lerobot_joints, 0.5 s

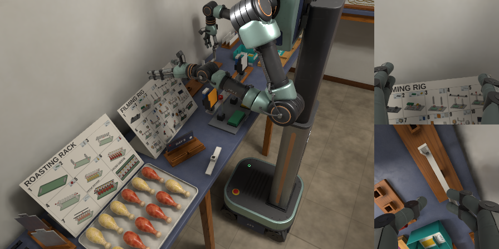R joints 21 16 79 16 -99 24, 526 -346 171, 1 1 -100, 89 -46 1, 29, tips 0 -24 145, 12 23 146, -12 23 146. L joints -36 10 139 0 -23 92, 452 237 383, 98 -7 -18, -10 -99 -11, 126, tips 0 75 145, 12 -74 147, -12 -74 147. Torso joints 930. Base. Camera -207 1005 1000, 43 -58 -69, -85 -51 -11
{"right_j1.pos": 20.6, "right_j2.pos": 15.6, "right_j3.pos": 78.8, "right_j4.pos": 15.6, "right_j5.pos": -99.0, "right_j6.pos": 24.2, "right_grip.pos": 23, "right_thumb_x.pos": 0.0, "right_thumb_y.pos": -23.6, "right_thumb_z.pos": 145.4, "right_index_x.pos": 11.5, "right_index_y.pos": 23.4, "right_index_z.pos": 146.5, "right_middle_x.pos": -11.5, "right_middle_y.pos": 22.6, "right_middle_z.pos": 146.3, "left_j1.pos": -35.9, "left_j2.pos": 10.0, "left_j3.pos": 139.0, "left_j4.pos": -0.2, "left_j5.pos": -23.3, "left_j6.pos": 91.9, "left_grip.pos": 100, "left_thumb_x.pos": 0.0, "left_thumb_y.pos": 75.1, "left_thumb_z.pos": 145.4, "left_index_x.pos": 11.5, "left_index_y.pos": -74.1, "left_index_z.pos": 146.5, "left_middle_x.pos": -11.5, "left_middle_y.pos": -74.1, "left_middle_z.pos": 146.5, "t1.pos": 930.3, "forward.pos": 0.0, "left.pos": 0.0, "turn_left.pos": 0.0}

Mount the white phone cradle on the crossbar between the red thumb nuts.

{"right_j1.pos": 25.2, "right_j2.pos": 11.1, "right_j3.pos": 58.3, "right_j4.pos": 10.0, "right_j5.pos": -83.8, "right_j6.pos": -2.6, "right_grip.pos": 23, "right_thumb_x.pos": 0.0, "right_thumb_y.pos": -23.5, "right_thumb_z.pos": 145.4, "right_index_x.pos": 11.5, "right_index_y.pos": 23.5, "right_index_z.pos": 146.4, "right_middle_x.pos": -11.5, "right_middle_y.pos": 22.4, "right_middle_z.pos": 146.3, "left_j1.pos": -36.0, "left_j2.pos": 9.9, "left_j3.pos": 139.1, "left_j4.pos": -0.2, "left_j5.pos": -23.2, "left_j6.pos": 91.8, "left_grip.pos": 100, "left_thumb_x.pos": 0.0, "left_thumb_y.pos": 75.2, "left_thumb_z.pos": 145.4, "left_index_x.pos": 11.5, "left_index_y.pos": -74.1, "left_index_z.pos": 146.5, "left_middle_x.pos": -11.5, "left_middle_y.pos": -74.1, "left_middle_z.pos": 146.5, "t1.pos": 930.3, "forward.pos": 0.1, "left.pos": -0.1, "turn_left.pos": 0.0}
